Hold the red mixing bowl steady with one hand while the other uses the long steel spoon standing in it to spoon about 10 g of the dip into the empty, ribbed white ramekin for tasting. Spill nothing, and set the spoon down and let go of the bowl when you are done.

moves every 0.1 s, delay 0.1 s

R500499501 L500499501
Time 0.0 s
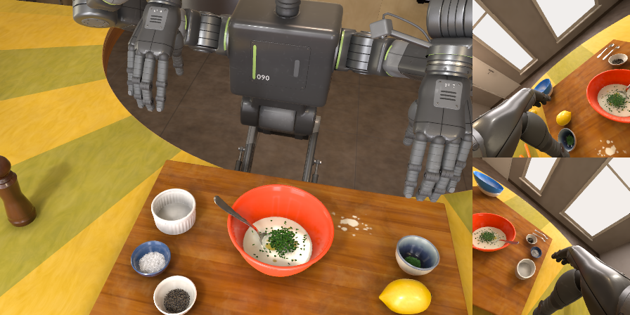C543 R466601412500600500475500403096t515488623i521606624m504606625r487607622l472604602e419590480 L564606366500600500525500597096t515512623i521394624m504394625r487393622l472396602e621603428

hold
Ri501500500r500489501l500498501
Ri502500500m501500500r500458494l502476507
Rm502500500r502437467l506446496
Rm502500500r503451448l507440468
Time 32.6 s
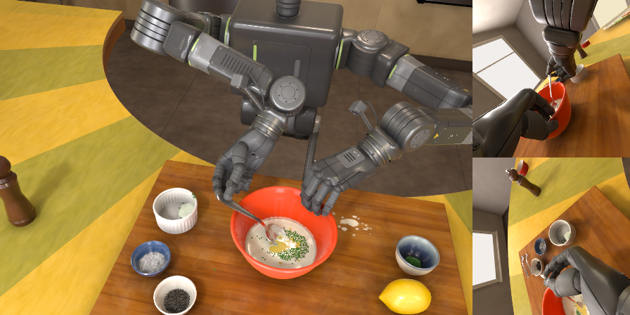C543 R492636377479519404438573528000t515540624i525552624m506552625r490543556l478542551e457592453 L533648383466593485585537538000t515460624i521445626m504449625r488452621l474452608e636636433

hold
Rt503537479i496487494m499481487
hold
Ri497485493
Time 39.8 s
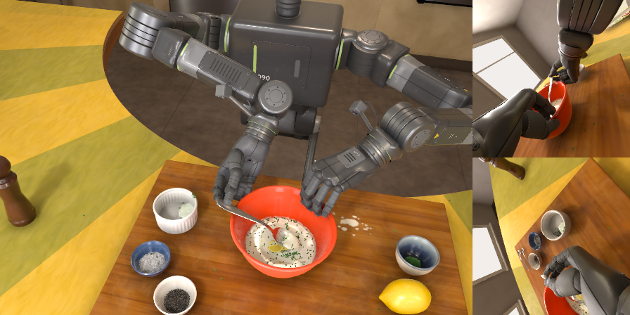C543 R491640377485508401457589514000t514541624i524552624m505552625r490543556l478542551e448595455 L533648383466593485585537538000t518458624i520445626m505449624r487452621l473451609e636636433

R490501503496499483500 Lt501471485i500518492r501504498l501501499
R490501503496499483500 Lt501468482i502520491m500508496
R491499503497499483500 Lt501465479i499522489m500509495
R491495503497499482500 Lt497464479i494521490m500506497
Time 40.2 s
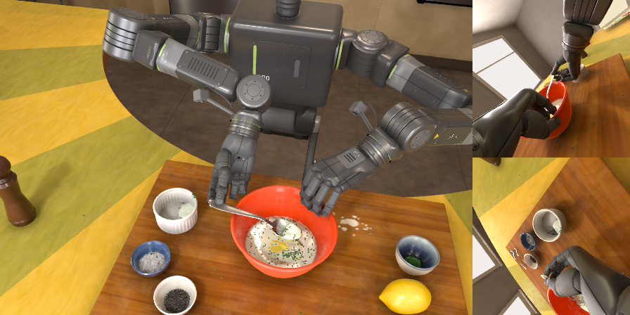C543 R488640378487506401479597509000t514541624i524552624m505553625r490543556l478542551e437599458 L534648383466593485585537538000t521458624i523445626m504451623r487453621l473451608e636636433

R489490503497499483500 Lt497468482i496520490m501505497
R485480504497498486500 Lt498466480i499523489m501507497r501504498
R479472505498497490500e472497523
R466472507498495494500e466497531 Lt496472485i497519491m500505497r501503499
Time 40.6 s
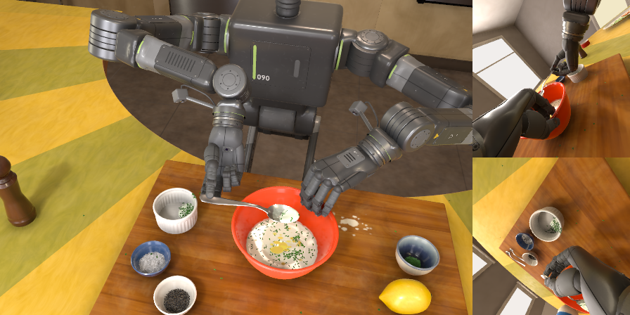C543 R483634379491505401497600505000t514541624i524552624m505552625r490543556l478542551e427600465 L534648383466593485585537538000t520457623i521444626m504450624r488453621l473451608e636636433

R453481509499492497500e458505539
R444490510500491499500e455512544 Lt496469483i497521490m501506497
R440494510500490499500e458515547 Lt495464479i494522489
R440499510500489500500e463517548 Lr501504498
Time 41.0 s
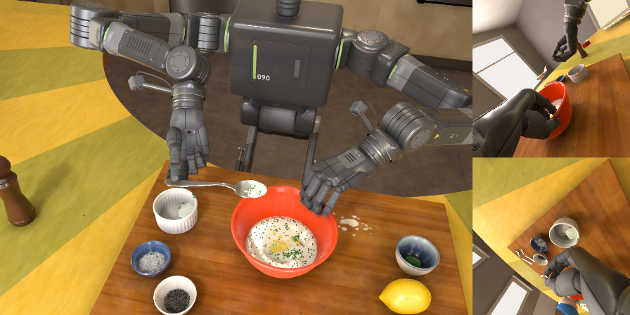C543 R464629382502504400500600504000t514541624i524552624m505552625r490543556l478542551e411603481 L533648383466593485585537538000t521457623i522444626m505451624r488453621l473451608e636635433

R440503509500489501500 Lt495469482i497521490
R441507508499490502500 Lt497467480i499524488m500508495
R443510507499490503500
R451511506500491508500 Lt496466480m500508496
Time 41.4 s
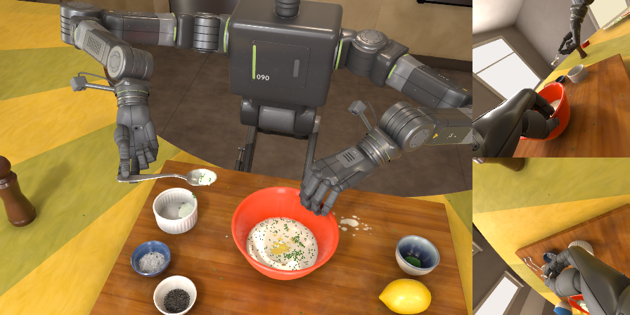C543 R441632385516504401497600503000t514541624i524552624m505553625r490543556l478542551e400612498 L533648383466593485585537538000t520457623i521444626m504450624r488453621l473451608e636636433

R460507506500493513500 Lm501507496
R477501505499496518500
R491495504498498520500e501493502 Lt494473485i499520491m501505497r500503498
R502490503498500522500 Lt493477488i499518492m500504498r500502499l499499500
